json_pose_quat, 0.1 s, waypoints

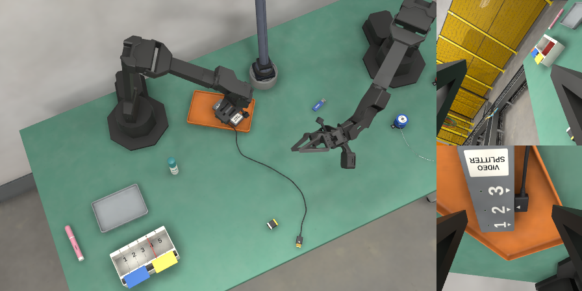R 135 -161 72, -25 -19 -95, 59 -81 1, 66. L 399 -17 249, 21 -98 -1, -47 -10 -88, 66. Camera 891 -311 1517, -41 6 -91, 23 97 -5
{"right": {"position": [0.135, -0.161, 0.072], "rotation": [0.054, 0.938, 0.306, -0.152], "gripper": 0.066}, "left": {"position": [0.399, -0.017, 0.249], "rotation": [0.103, 0.249, -0.665, 0.697], "gripper": 0.066}}

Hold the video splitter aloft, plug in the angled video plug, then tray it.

{"right": {"position": [0.128, -0.189, 0.100], "rotation": [0.053, 0.939, 0.303, -0.156], "gripper": 0.065}, "left": {"position": [0.400, -0.018, 0.249], "rotation": [0.103, 0.248, -0.665, 0.697]}}
